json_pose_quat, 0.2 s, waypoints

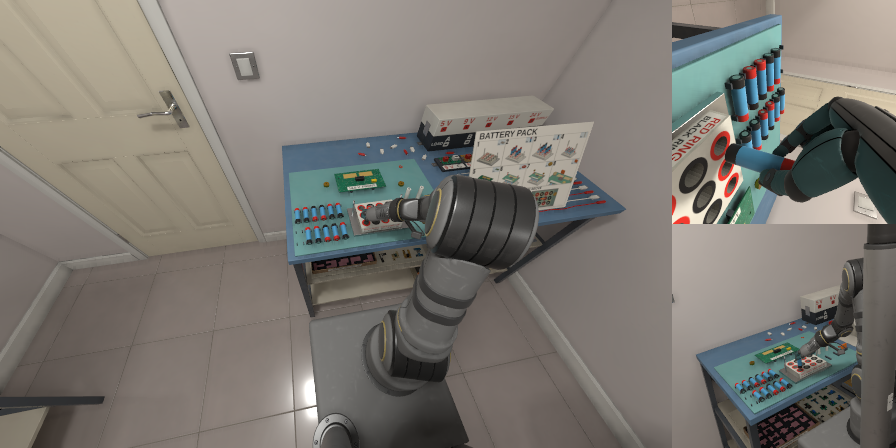R 452 -42 103, 73 0 -68, 0 100 0, 6, tips 13 26 104, 13 52 105, 6 38 53. Base. Camera 13 145 652, 60 -11 -79, -18 -98 0
{"arm": {"position": [0.452, -0.042, 0.103], "rotation": [0.400, 0.001, 0.917, -0.001], "gripper": 0.006, "thumb": [0.013, 0.026, 0.104], "index": [0.013, 0.052, 0.105], "middle": [0.006, 0.038, 0.053]}, "base": [0.000, 0.000, 0.000]}

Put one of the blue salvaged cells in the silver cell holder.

{"arm": {"position": [0.452, -0.040, 0.097], "rotation": [0.386, 0.002, 0.922, 0.002], "gripper": 0.000, "thumb": [0.014, 0.037, 0.101], "index": [0.014, 0.043, 0.102], "middle": [0.005, 0.038, 0.053]}}
